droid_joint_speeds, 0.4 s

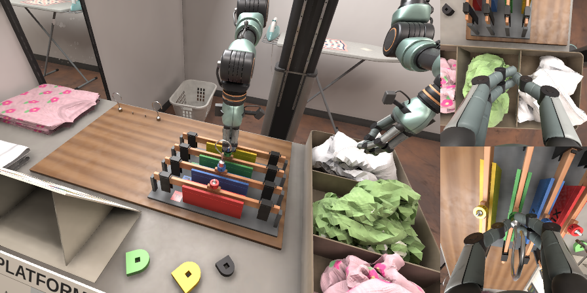R joints 41 -7 43 -5 -84 -10, 613 -167 965, 0 0 -100, 97 26 0, 5, tips 0 -12 145, 12 9 146, -12 11 146. L joints 33 5 68 30 -100 3, 587 181 1046, 1 -42 -91, -100 0 -1, 0, tips 0 6 144, 12 -3 146, -12 -3 146. Torso joints 937. Base. Camera 1127 -69 1397, -74 -18 -64, -29 96 6

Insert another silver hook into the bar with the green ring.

[0.01, -0.01, -0.04, -0.01, 0.03, 1.41, 1.00, 0.000, 0.003, -0.002, 0.000, 0.000, 0.000, 0.000, 0.000, 0.000, 0.00, 0.00, -0.01, 0.00, 0.00, 0.00, 1.00, 0.000, 0.000, 0.000, 0.000, 0.000, 0.000, 0.000, 0.000, 0.000, 0.000, 0.000, 0.000, 0.000]
